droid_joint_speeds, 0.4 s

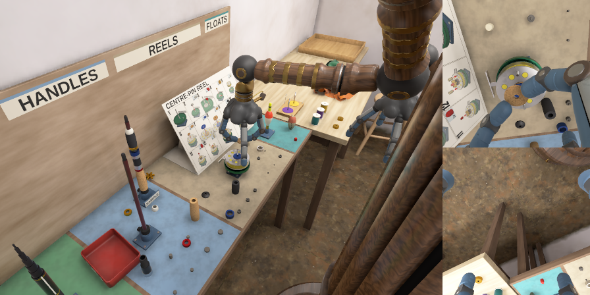R joints 37 27 -88 105 28 -104 -32, 506 7 185, 0 0 -100, 0 100 0, 195, tips 0 -110 179, 109 0 179, 0 109 179, -109 0 179. L joints -39 45 117 110 -39 -86 25, 410 486 129, 0 0 -100, 33 -94 0, 24, tips 0 22 163, 122 0 174, 0 -22 163, -121 0 175. Torso joints 566. Base. Camera -391 301 764, 74 24 -63, 31 -95 0

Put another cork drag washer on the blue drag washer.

[-0.01, 0.00, 0.01, -0.01, 0.00, 0.00, 0.00, 0.00, 0.000, 0.000, 0.000, 0.000, 0.000, 0.000, 0.000, 0.000, 0.000, 0.000, 0.000, 0.000, -0.02, -0.03, 0.10, 0.08, 0.08, -0.02, -0.09, 0.95, 0.000, 0.000, 0.000, 0.000, 0.000, 0.000, 0.000, 0.000, 0.000, 0.000, 0.000, 0.000, 0.000, 0.000, 0.000, 0.000]
